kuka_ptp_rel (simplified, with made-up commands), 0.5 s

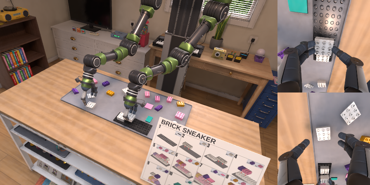R joints 9 36 64 10 -64 164, 721 -303 936, -3 0 -100, -99 -11 3, 76, tips 0 -47 145, 12 46 147, -12 46 147. L joints -23 44 49 -16 -58 -153, 711 -27 921, -3 0 -100, 100 -1 -3, 41, tips 0 29 144, 12 -29 147, -12 -29 147. Torso joints 667. Base. Camera 1371 286 1662, -73 -30 -61, -43 90 8

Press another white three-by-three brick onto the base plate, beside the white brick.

R: GRIP(76.7)
L: PTP_REL {A1 0.14, A2 3.36, A3 -8.35, A4 0.15, A5 3.02, A6 0.85}
L: GRIP(26.6)
